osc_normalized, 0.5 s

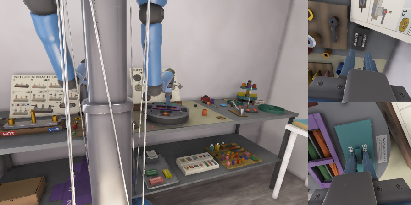R 381 -463 87, 0 0 -100, 91 -42 0, 18. L 542 109 127, 0 0 -100, 100 -6 0, 24. Base. Camera -702 27 422, 91 -32 -28, -32 -95 4

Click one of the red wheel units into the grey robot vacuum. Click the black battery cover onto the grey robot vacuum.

[0.029, 0.273, 0.267, -0.059, -0.078, 0.064, 0.41, 0.002, -0.010, -0.395, 0.003, 0.014, 0.000, 0.50, 0.000, 0.000, 0.000]
